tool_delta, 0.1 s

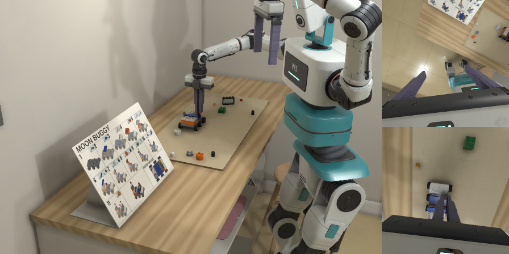R 40 839 2004, 0 100 0, 92 0 -38, 8. L 229 393 1387, 0 100 0, -19 0 98, 128. Base. Camera 923, 0 42 91, 100 0 0

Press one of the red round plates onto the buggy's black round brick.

R500500506500500500498 L500500500
